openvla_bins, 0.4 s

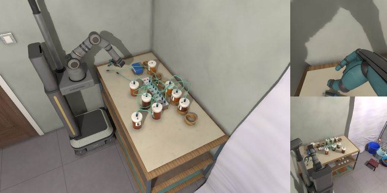R -358 -319 1805, -75 37 55, 9 -77 64, 15, tips 13 20 104, 13 60 105, 5 37 62. Base. Camera 1187, 0 -68 -73

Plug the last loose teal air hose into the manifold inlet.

124 131 126 128 123 122 47 128 128 128 128 128 128 128 128 128 128 128 128
